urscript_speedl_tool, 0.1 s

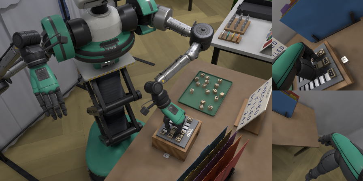R -291 589 561, 0 100 0, 48 -1 -88, 96, tips 15 -12 123, 21 106 124, 4 106 125, -13 107 122, -28 104 102. L 116 853 620, 0 100 1, -85 -1 53, 9, tips 15 -30 125, 15 -62 126, 7 -45 63, -10 -43 56, -22 -42 51. Base. Camera 954, -3 70 72, 100 5 0

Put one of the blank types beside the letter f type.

speedl(in_tool([0.000, 0.000, 0.000, 0.00, 0.00, 0.00]), a=5) # right
rq_move(0) # right
set_thumb([0.000, 0.000, 0.000]) # right
set_index([0.000, 0.000, 0.000]) # right
set_middle([0.000, 0.000, 0.000]) # right
set_ring([0.000, 0.000, 0.000]) # right
set_little([0.000, 0.000, 0.000]) # right
speedl(in_tool([0.000, 0.000, 0.000, 0.00, -0.09, 0.00]), a=5) # left
rq_move(228) # left
set_thumb([-0.002, 0.011, 0.003]) # left
set_index([-0.001, -0.014, 0.003]) # left
set_middle([0.000, 0.000, 0.000]) # left
set_ring([0.000, 0.000, 0.000]) # left
set_little([0.000, 0.000, 0.000]) # left
set_base([0.000, 0.000, 0.00])
